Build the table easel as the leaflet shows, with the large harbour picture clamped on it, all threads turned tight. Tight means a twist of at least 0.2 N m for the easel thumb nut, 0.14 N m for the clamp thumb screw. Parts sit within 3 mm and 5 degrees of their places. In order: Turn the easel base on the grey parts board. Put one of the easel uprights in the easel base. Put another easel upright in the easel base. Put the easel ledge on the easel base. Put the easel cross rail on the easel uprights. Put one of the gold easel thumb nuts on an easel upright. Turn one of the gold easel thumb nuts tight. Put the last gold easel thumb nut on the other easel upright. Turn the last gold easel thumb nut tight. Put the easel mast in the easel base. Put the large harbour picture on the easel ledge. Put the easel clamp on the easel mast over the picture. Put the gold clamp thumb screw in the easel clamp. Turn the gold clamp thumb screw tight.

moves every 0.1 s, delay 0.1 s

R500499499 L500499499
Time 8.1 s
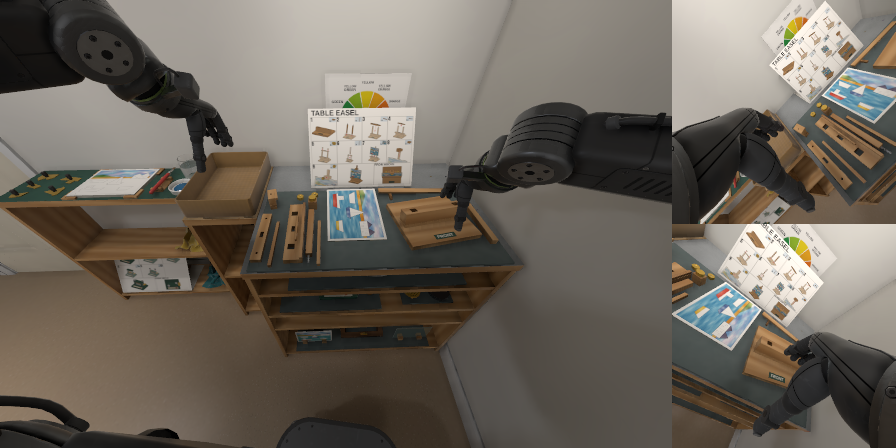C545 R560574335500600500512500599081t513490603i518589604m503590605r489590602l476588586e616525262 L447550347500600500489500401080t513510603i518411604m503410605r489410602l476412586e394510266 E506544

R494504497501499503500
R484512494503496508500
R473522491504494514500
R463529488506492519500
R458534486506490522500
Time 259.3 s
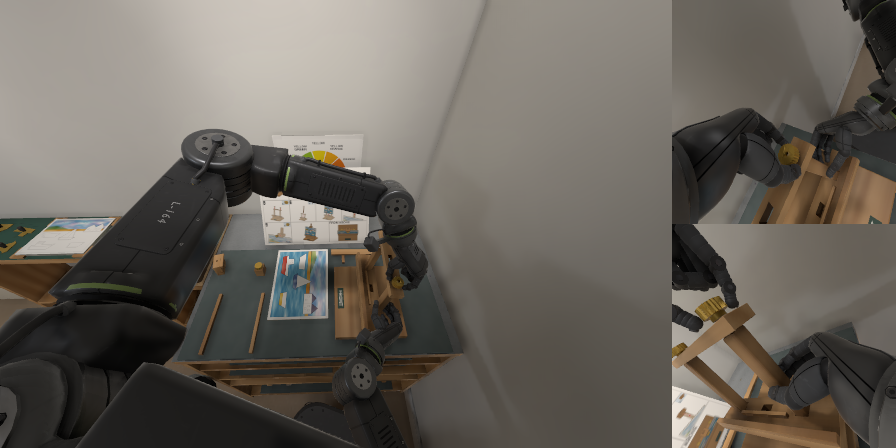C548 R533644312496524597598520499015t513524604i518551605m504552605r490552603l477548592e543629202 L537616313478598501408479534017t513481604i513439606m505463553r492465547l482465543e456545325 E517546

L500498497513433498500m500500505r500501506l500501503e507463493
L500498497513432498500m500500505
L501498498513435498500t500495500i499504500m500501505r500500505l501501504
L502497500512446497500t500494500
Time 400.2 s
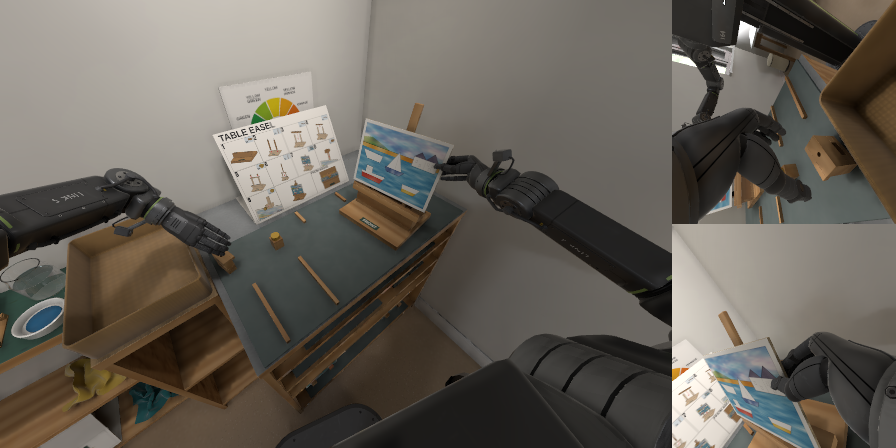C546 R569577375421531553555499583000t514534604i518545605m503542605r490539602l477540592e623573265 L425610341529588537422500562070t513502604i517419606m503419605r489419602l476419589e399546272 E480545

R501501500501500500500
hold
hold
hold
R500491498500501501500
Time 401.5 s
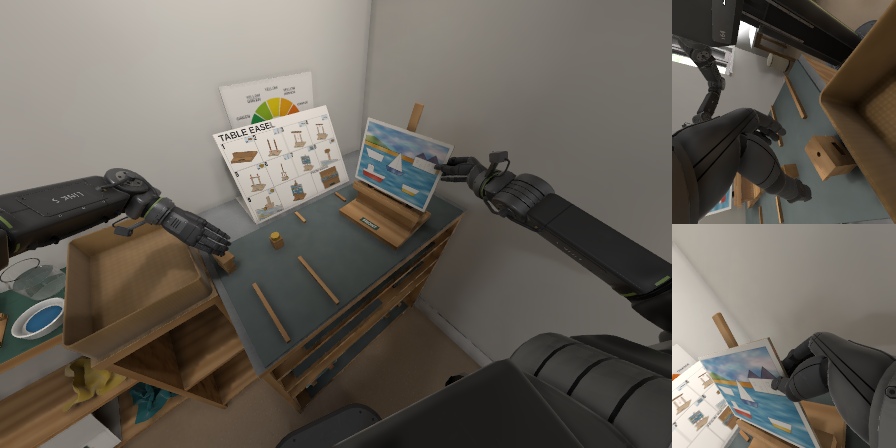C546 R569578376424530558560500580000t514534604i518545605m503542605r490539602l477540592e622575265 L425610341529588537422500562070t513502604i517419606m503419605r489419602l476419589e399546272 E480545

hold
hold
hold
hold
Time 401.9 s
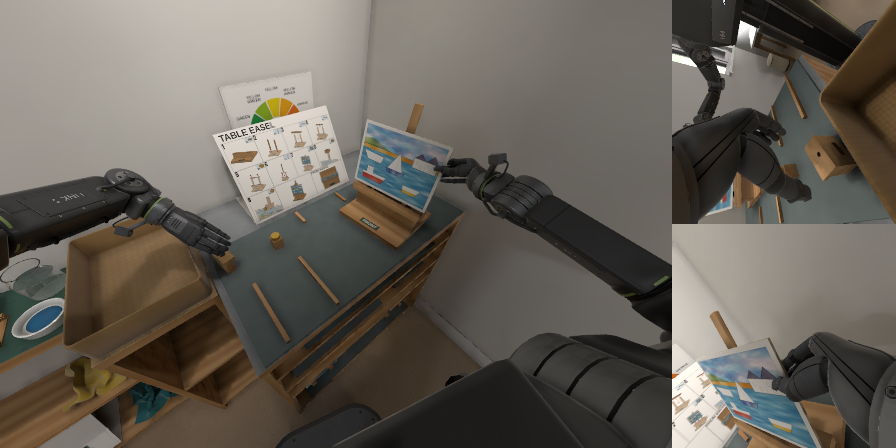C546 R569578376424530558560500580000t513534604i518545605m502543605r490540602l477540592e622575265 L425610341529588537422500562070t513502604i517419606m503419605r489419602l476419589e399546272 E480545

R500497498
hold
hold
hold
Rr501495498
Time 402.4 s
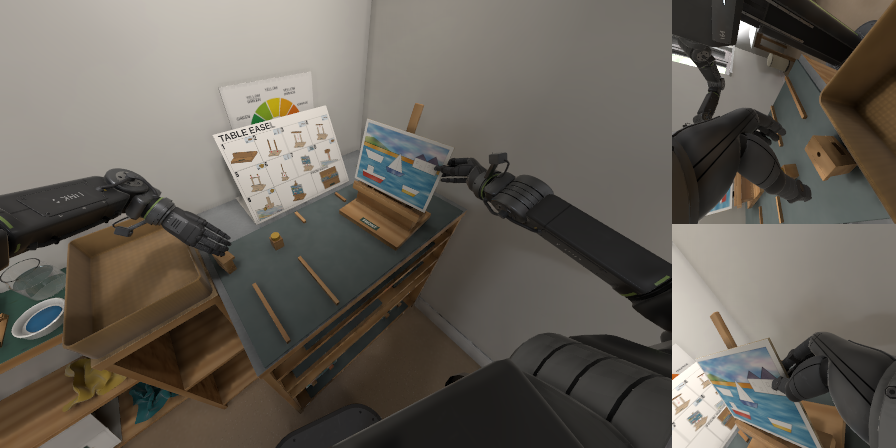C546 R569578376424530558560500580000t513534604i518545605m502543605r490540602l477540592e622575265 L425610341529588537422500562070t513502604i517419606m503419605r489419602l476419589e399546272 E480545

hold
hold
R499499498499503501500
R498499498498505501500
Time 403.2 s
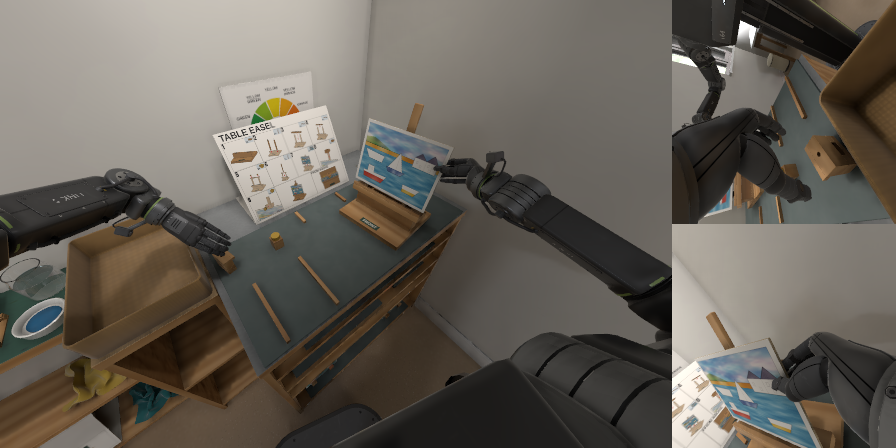C546 R569578376427531560564502577000t513534604i518545605m502543605r489539602l477540592e622576266 L425610341529588537422500562070t513502604i517419606m503419605r489419602l476419589e399546272 E480545

hold
R500500498
R499502498
R499505497501500500500
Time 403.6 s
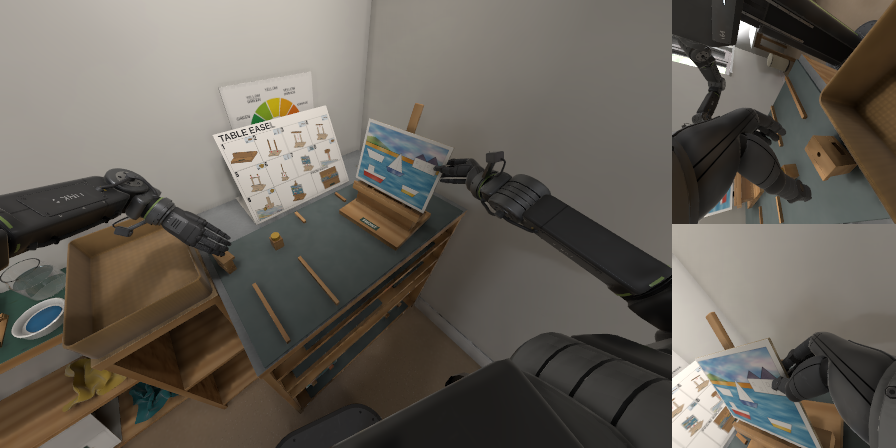C546 R569578376427531560564502577000t513534604i518545605m502543605r489539602l477540592e622576266 L425610341529588537422500562070t513502604i517419606m503419605r489419602l476419589e399546272 E480545

R499506497
R499507497
R499507497
hold
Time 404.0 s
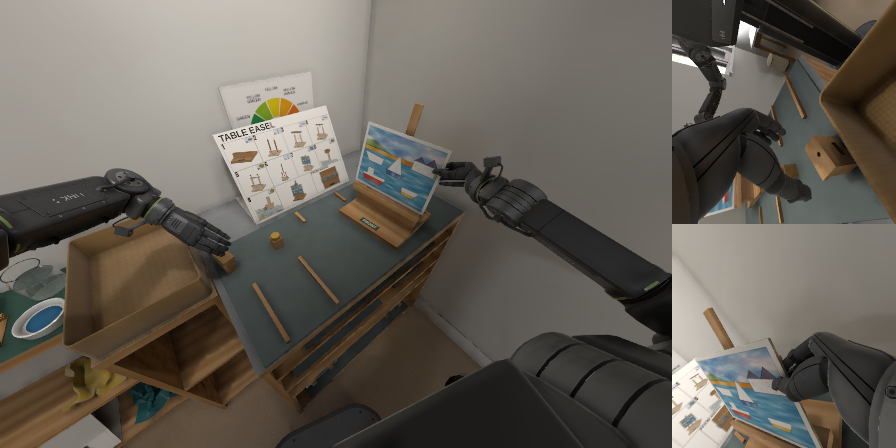C546 R569581375427531560564501577000t513534604i518545605m502543605r489539602l477540592e621577265 L425610341529588537422500562070t513502604i517419606m503419605r489419602l476419589e399546272 E480545

hold
Rt499536476i497475486m502494498r501494497
hold
hold
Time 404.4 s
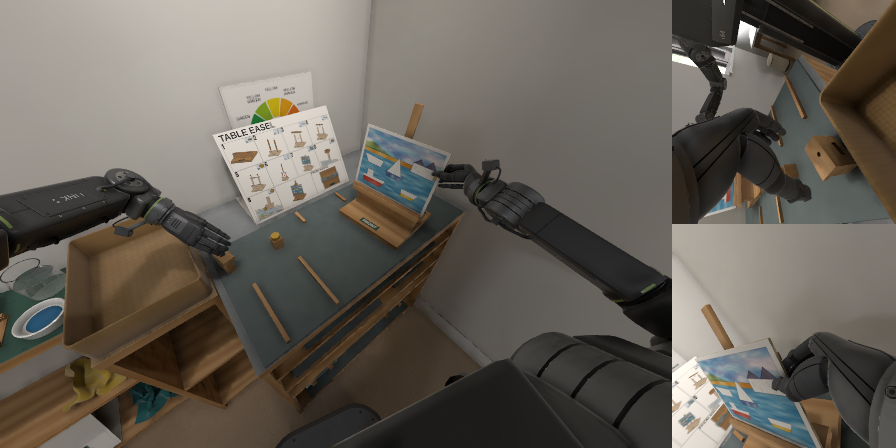C546 R569581375427531560564501577000t513534604i518545606m504543605r489539602l477540592e621578265 L425610341529588537422500562070t513502604i517419606m503419605r489419602l476419589e399546272 E480545

Ri497475485m500495498r502496498
Lt500502500i501497500m501499500r500506500l501501500
Lt500505499i502494499m501496500r500528493l502515503
Rm500494497r501494497 Lt500507499i502493499m502493500r501544474l505539495
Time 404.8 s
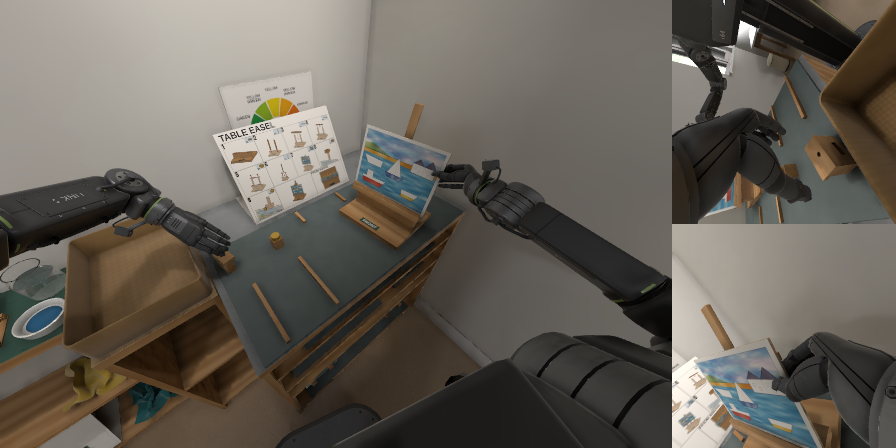C546 R569581375427531560564501577000t513534604i518545605m503543606r490540602l477540592e621578265 L425610341529588537422500562074t513504604i518416605m504418605r489429601l477423590e399546272 E480545

Lt500506499m501493500r502538459l506547473
Li501497499m501495500r502519463l504530459
Lr501504479l501510468
Ll499498487
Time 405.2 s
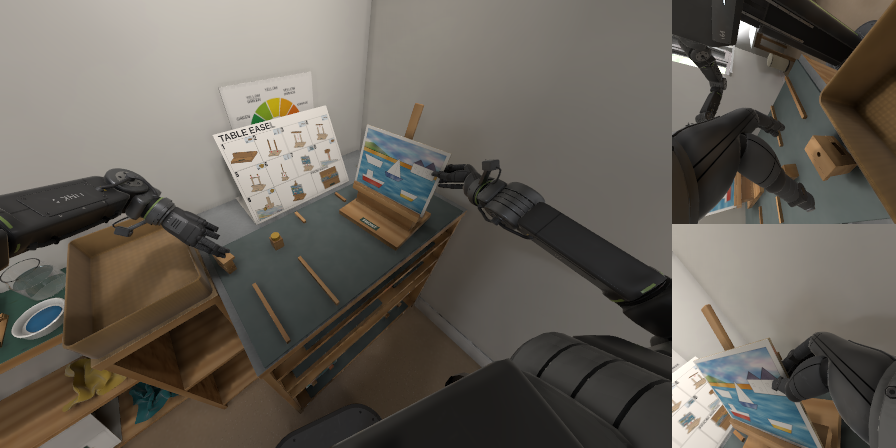C546 R569581375427531560564501577000t513534604i518545605m503543605r488539602l477540592e621578265 L425610341529588537422500562080t513510603i520413605m505411605r492466557l482468553e399546272 E480545

Lr500500497l500500498
Li500497499l501500498
R499499498500500500500t498520491i499487494m501497499r501497499 L499503498t500492501i500504500m500505500l501500498
Rt501500500i500499500m500499500r500499500 L499511497501500499500i500504500
Rt500499500i500501500m500501500r500501500l500501500 L498518496502500499500i500503500m500505500
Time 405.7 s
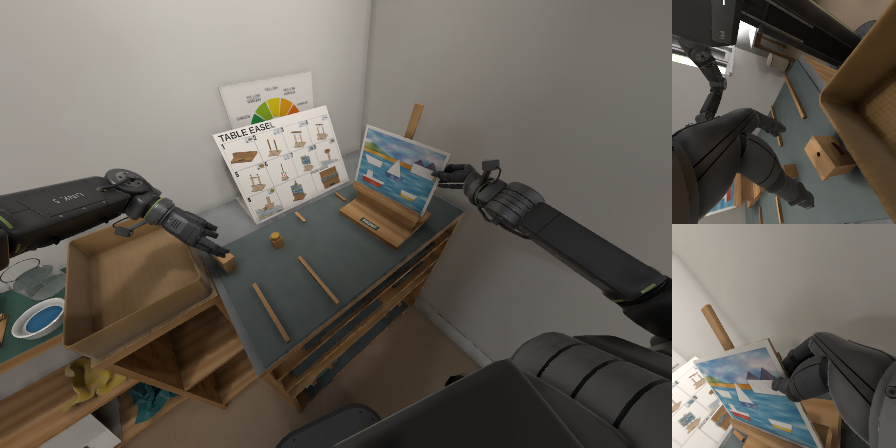C546 R568581375427531560564501577000t513532604i519545606m503543606r488540603l477540592e621578265 L424611341529588537422500562075t513504604i520419607m505414605r492467555l482467550e399547272 E480545

Rt499500499i499502500m500502500r500502500l500502500 L498522496502500498500i500499499m500505500
R505497495t499500499i500502500m500503500r500503500l500503500 L498520496i500497498
R514493487t499499500i500503500m500503500r500504500l500504500
R519494478t500492500i500508499m500510499r500511500l499514501e501510474 Lt500493501m500502500l500500499
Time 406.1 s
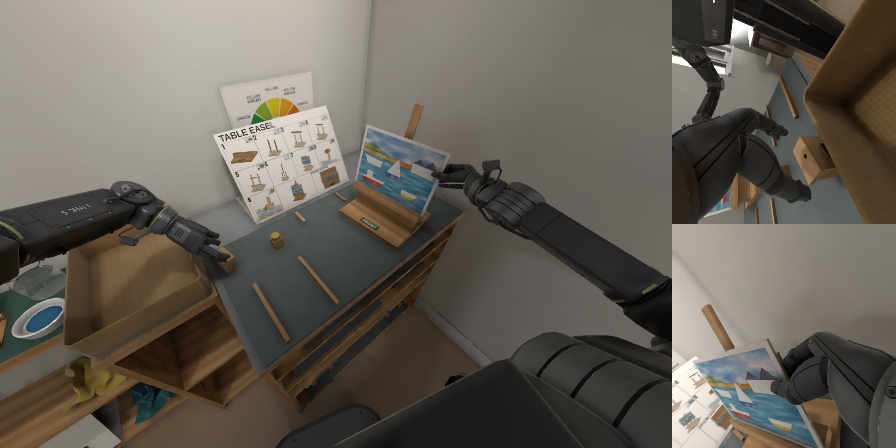C546 R570581374427531560564501577004t513531604i519548606m503546606r488543602l477543592e622578263 L424617340531587538422500562070t513502604i519421607m505419605r492467555l482467550e399551271 E480545

R517502469t500489500i499511499m500512499r500512500l500516500e498518466 L500501498501499500500t500500501i501494498m500501500
R506516464t500492501i499508500m500510500r501509500e492531463 Lt500501500i501497498
R492532462t500496500r501508500e484542463 Li501497498m500499500
R480545461l500502500e474553462 Li500498498
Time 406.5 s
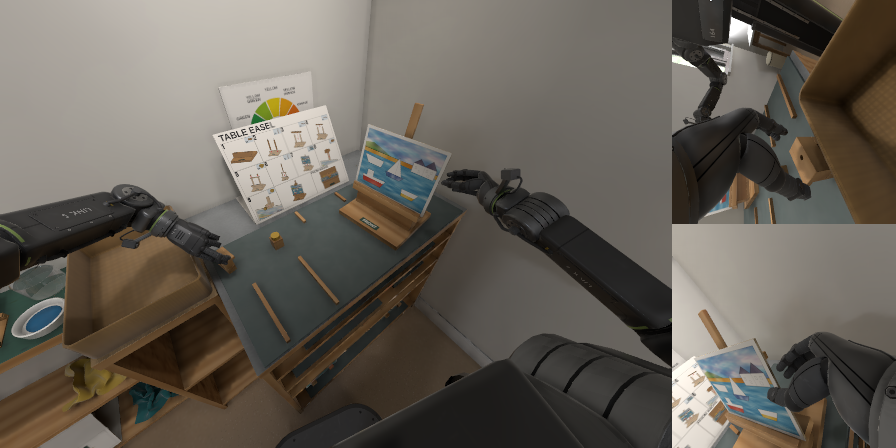C546 R573584364427531561564501577024t513521605i518558605m503558605r489555602l477559592e620586252 L424618340531587539421500562069t513502605i520421607m505420605r492467555l482467550e398551271 E480545

R473551461e461562460 Li500497498
R470554461i500499500e450565457 Li500497498
R469554461e440563454 Lt500497500i500493498m500502500
R468554461e434555452 Lt500487501i500498500m500506500r500499499l500500499
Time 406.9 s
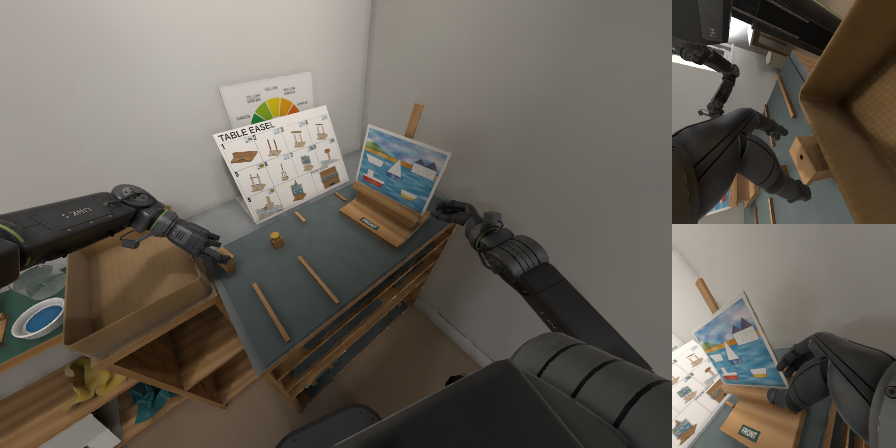C546 R565601353427531561564501577024t513521604i517558606m503558605r489558602l477560592e606605239 L424618340531587539421500562069t513501605i519420607m505419605r492467555l482467550e398551271 E480545

R468555461e430544450 Lt501478500i500504500m500511499r500500497l500500498
R468554461e430532450 Lt500504500i500499499m500498500r500500501l500500501
R470554461e438519452 Li500499498
R473549465 Lr500500502
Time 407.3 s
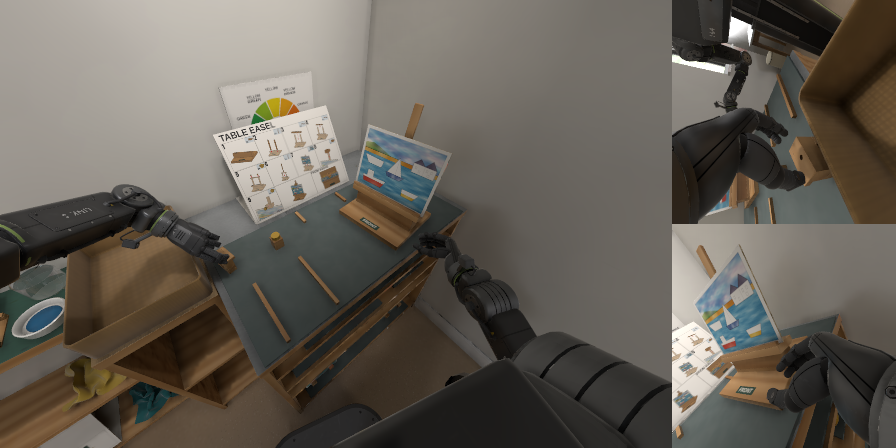C546 R555618341427531561564501577024t513521604i517557606m503558605r489558602l477560592e584618223 L424618340531587539421500562063t513496606i519420606m505422605r492466555l482467550e398551272 E480545

R478541470 L500499499t500506499
R484529478
R491518487
R496508493
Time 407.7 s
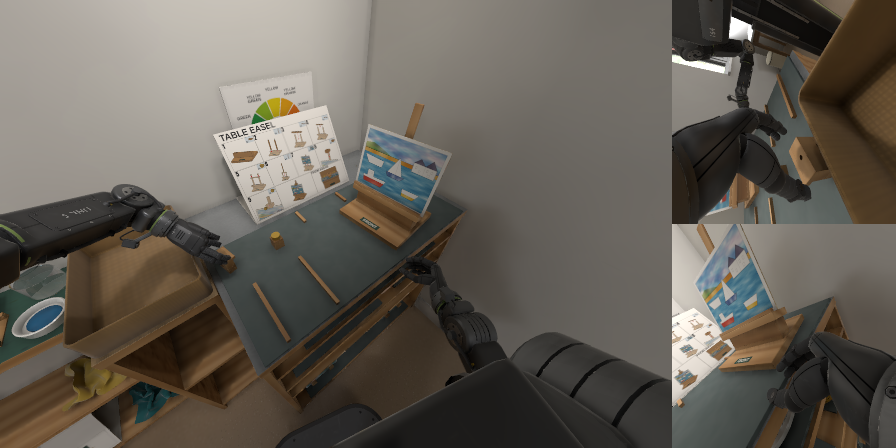C546 R549629334427531561564501577024t513521604i517557606m503558605r489558602l477560592e576617215 L424618340531587539421500562070t513502605i519420605m505419605r492466556l482467550e398551272 E480545

hold
hold
hold
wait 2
R501500500
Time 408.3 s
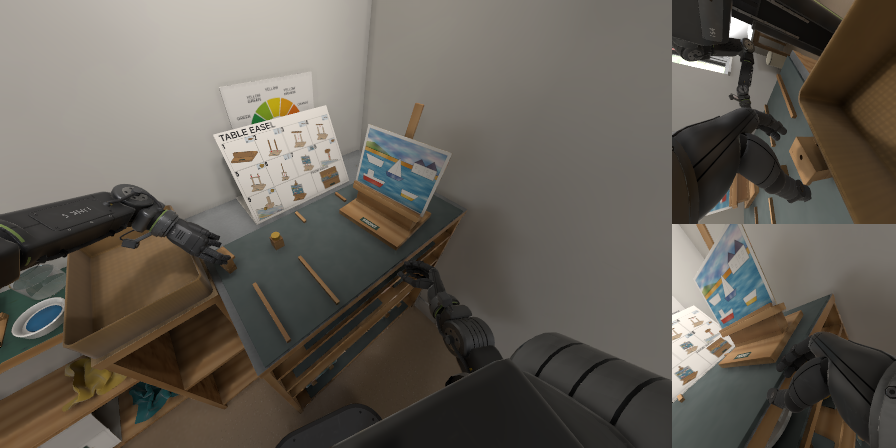C546 R549629333427531560564501577024t513521604i517557606m503558605r489558602l477560592e576617214 L424618340531587539421500562070t513502605i519420605m505419605r492466556l482467550e398551272 E480545

hold
R501501500
hold
hold
hold
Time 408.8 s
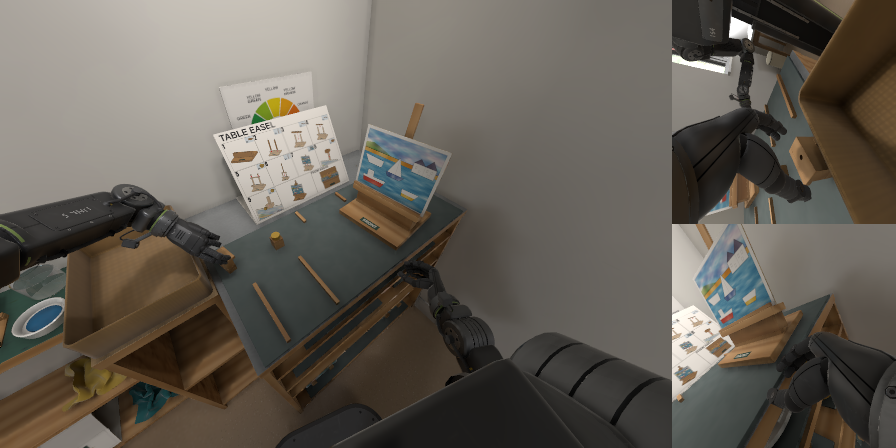C546 R549630333427531560564501577024t513521604i517557606m503558605r489558602l477560592e576617214 L424618340531587539421500562070t513502605i519420605m505419605r492466556l482467550e398551272 E480545

L501506499
L501513500500501500500
L501519500
L501521500
L501520499
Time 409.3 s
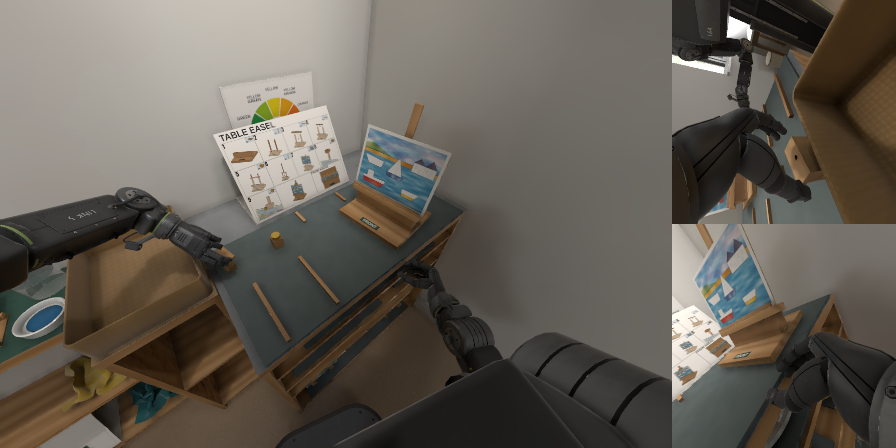C546 R549630333427531560564501577024t513521604i517557606m503558605r489558602l477560592e576617214 L424622340531587539422500562070t513502605i519420605m505419605r492466556l482467550e400554273 E480545

L501519499
L500513499
L500508499
hold
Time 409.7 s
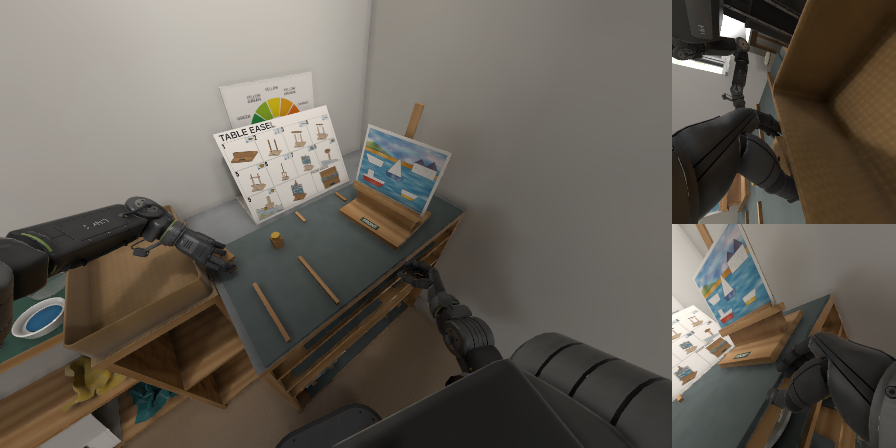C546 R549630333427531560564501577024t513521604i517557606m503558605r489558602l477560592e576617214 L424627340531587539422500562070t513502605i519420605m505419605r492466556l482467550e401558274 E480545

Lt500497500i500504500m500503500
Lt500495500i500506500m500505500
Li500506500m500505500
Lt500496500i500506500m500505500
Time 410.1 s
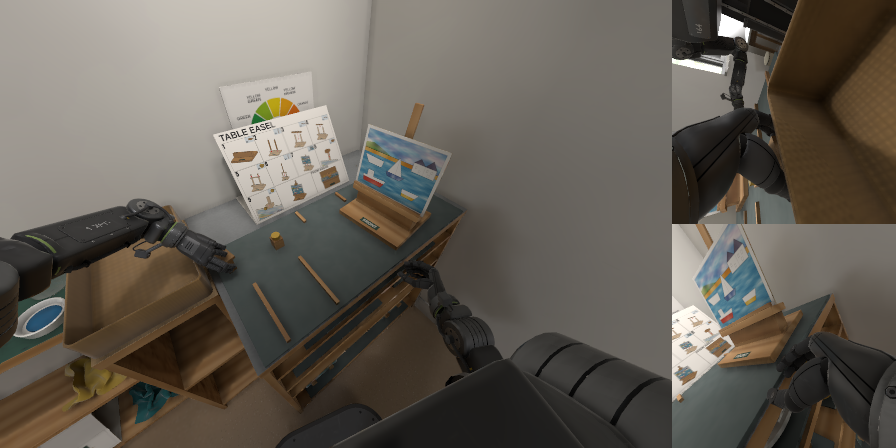C546 R549630333427531560564501577024t513521604i517557606m503558605r489558602l477560592e576617214 L424628340531587539422500562062t513499605i519424605m505423605r492466556l482467550e401558274 E480545

Lt500496500i500506500m500505500
Lt500495500i500506500m500505500
Li500505500m500505500
Lt500501500i501500500m500505500
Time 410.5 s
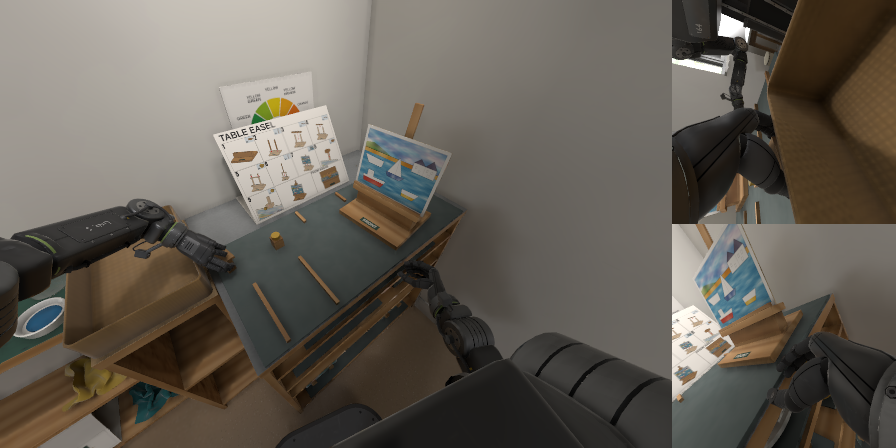C546 R549630333427531560564501577024t513521604i517557606m503558605r489558602l477560592e576617214 L424628340531587539422500562053t513496605i520430605m505429605r492466556l482467550e401558274 E480545

Lt500497500i500501500m500501500
Lt500490500i500504500m500502499r500500498l500500499
Lt501483499i499507500m500505499l501500498
Lt501483499i499508500m500507499r500500497
L501497499i499509500m500508499l501500498
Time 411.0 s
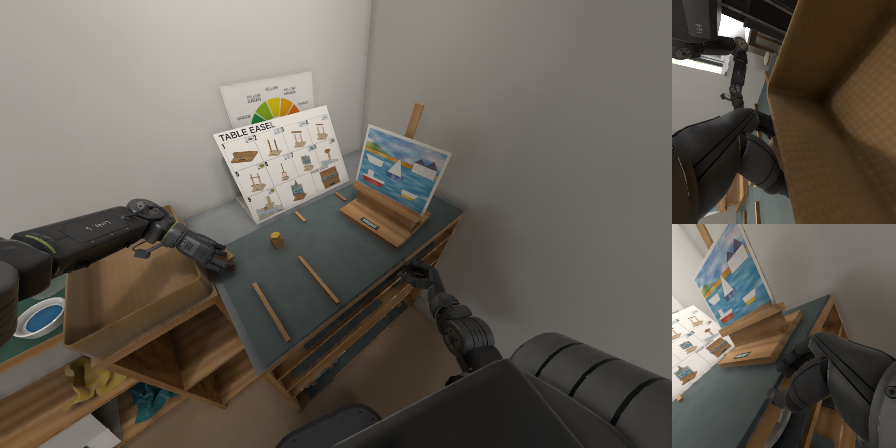C546 R549630333427531560564501577024t513521604i517557606m503558605r489558602l477560592e576617214 L424628340531587539422500562051t513494605i520430605m505430605r492466554l482467549e401558274 E480545

L501488499i500510499r500500498l501500498
L500476499t500484499r500500498
L500466499r500500498l500500498
L500462499
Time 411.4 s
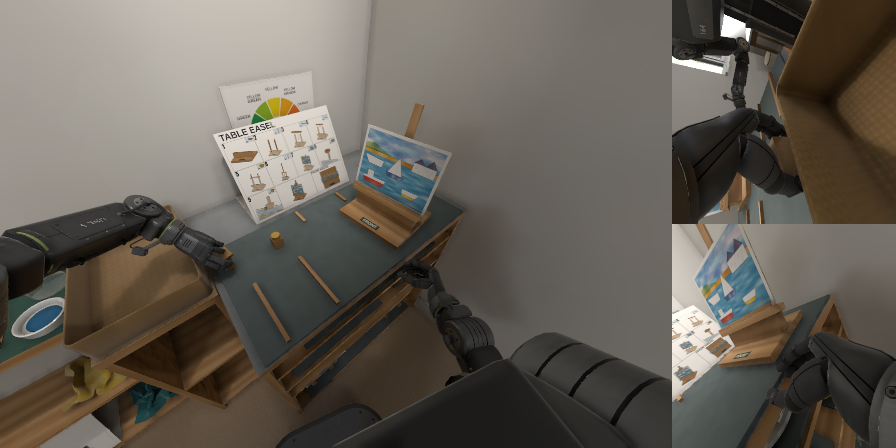C546 R549630333427531560564501577024t513521604i517557606m503558605r489558602l477560592e576617214 L424622340531587539422500562051t513494605i520431605m505430605r492467551l483467546e400554273 E480545

L501462499r500500498l500500498
L500466499e498479496
L500476499t501483499r500500498l500499498
hold
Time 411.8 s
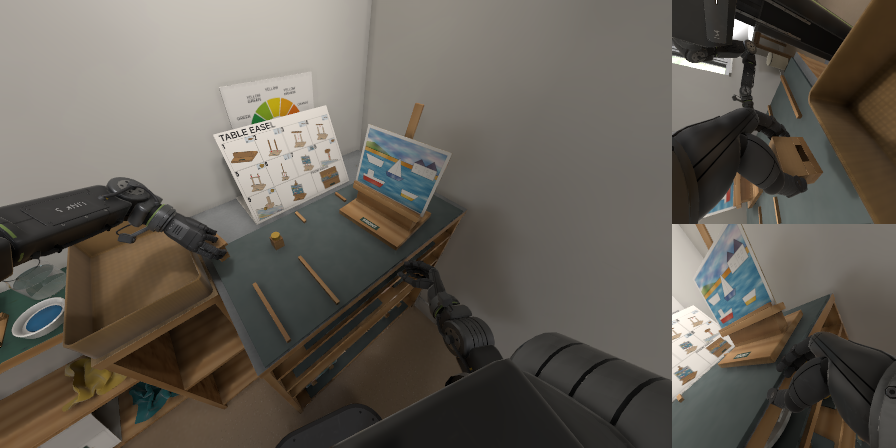C546 R549630333427531560564501577024t513521604i517557606m503558605r489558602l477560592e576617214 L424612340531587539422500562051t512494605i520431605m505430605r492467549l482467544e398548271 E480545

L501494499
Lr500499499l500499499
hold
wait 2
R500499499 Lt502483499r499499499l500499500
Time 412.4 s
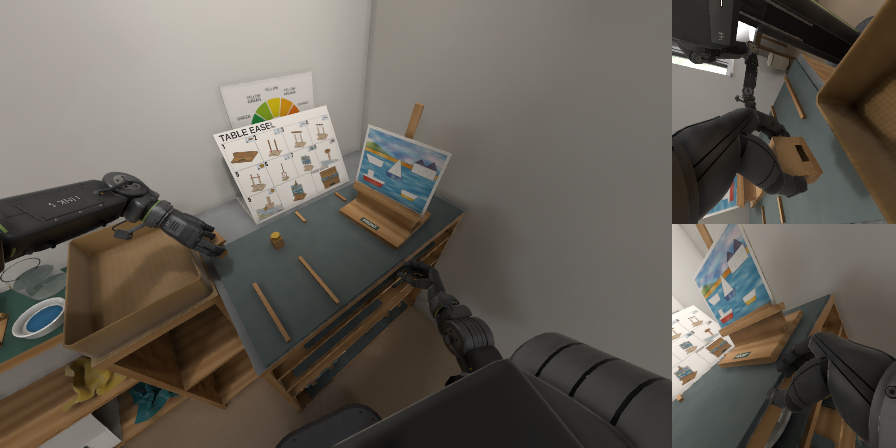C546 R549630333427531560564501577024t513521604i517557606m503558605r489558602l477560592e576617214 L424611340531587539422500562051t512494605i520431605m505430605r492466548l482465543e398547271 E480545

R500495499e499497501 L500495499e500496500
R500488500e499490501 L500488499e500489500
R501478500e499481501 L500478499e500479500
R501469499e499474501 L500469498e500472500
R501464499e499471500 L501464498e500468499
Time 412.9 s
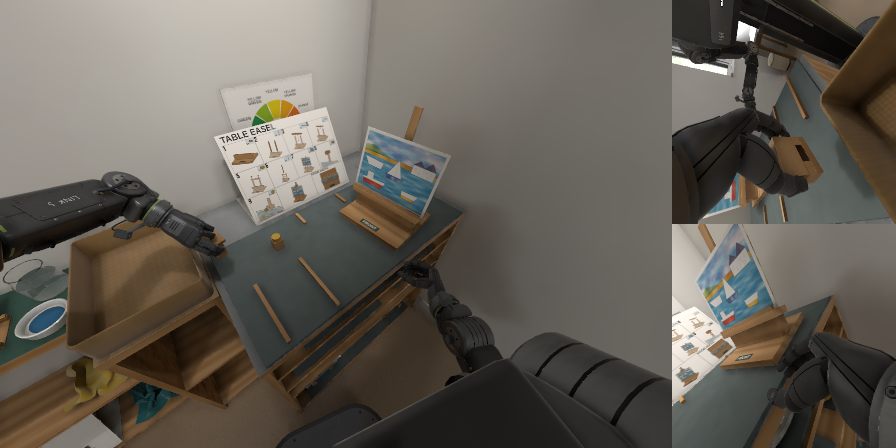C546 R549629333427531560564501577024t513521604i517557606m503558605r489558602l477560592e576616214 L424610340531587539422500562051t513494605i520431605m505430605r491465547l482465543e398546271 E480545

R500466499e500470501 L501465499e500468500
R500468499e500470501 L501467499e500469500
R500468499e500470501 L500468499e501470501
R500469499e500471501 L500469499e500470500
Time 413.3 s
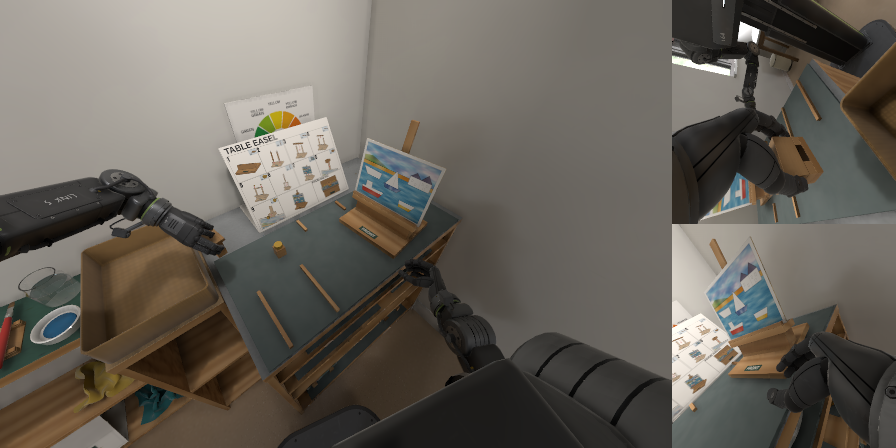C546 R549628333427531560564501577024t513521604i517557606m503558605r489558602l477560592e576616215 L424609340531587539422500562051t513494605i520431605m505430605r491465547l482465543e398545271 E480545

R500470499e500472501 L500470499e500471501
R501474499e500472501 L500474499e501474501
R501481499e500475501 L500481499e501479502
hold
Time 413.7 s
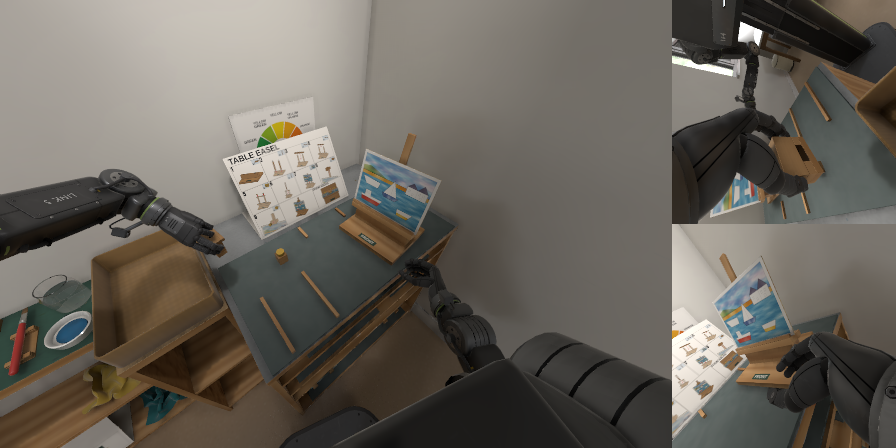C546 R549628333427531560564501577024t513521604i517557606m503558605r489558602l477560592e576616214 L424609340531587539422500562051t513494605i520431605m505430605r491465547l482465543e398545271 E480545

L501495499
hold
hold
R500499499
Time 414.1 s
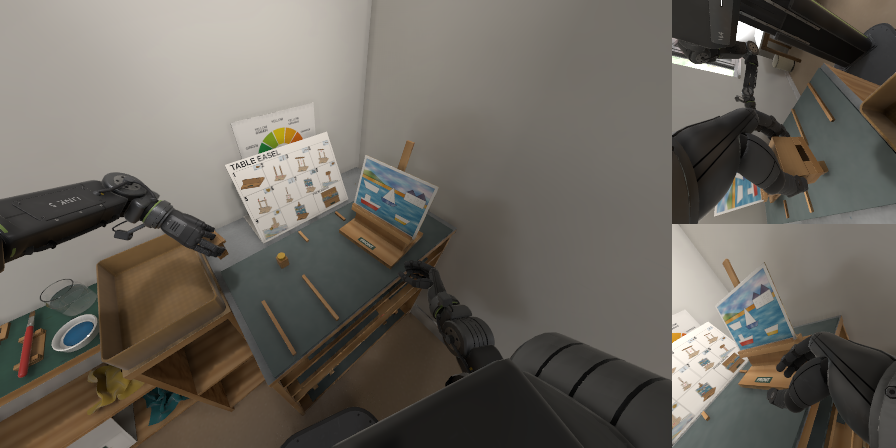C546 R549630333427531560564501577024t513521604i517557606m503558605r489558602l477560592e576617214 L424611340531587539422500562051t513494605i520431605m505430605r491465547l482465543e398547271 E480545

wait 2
B500498500
B500491500
B501479500
B501467500
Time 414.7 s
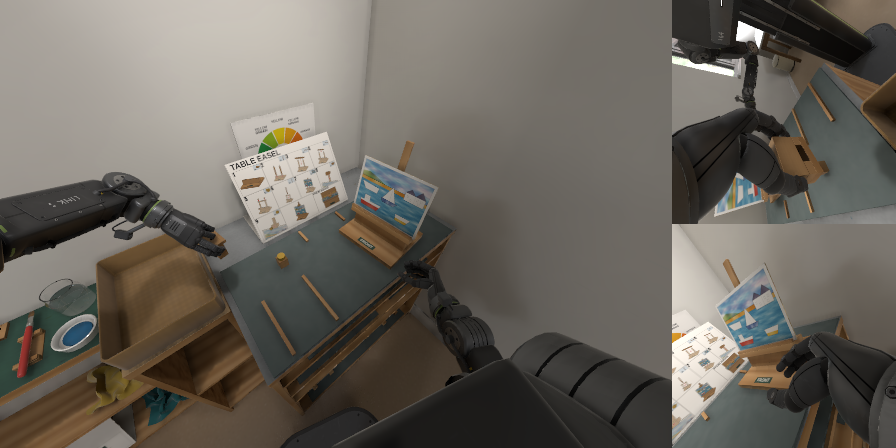C546 R550630333427531560564501577024t513521604i517557606m503558605r489558602l477560592e579617216 L425611341531587539422500562051t513494605i520431605m505430605r491465547l482465543e401547272 E480545

B501456500
B501447500
B502440500
B502435500
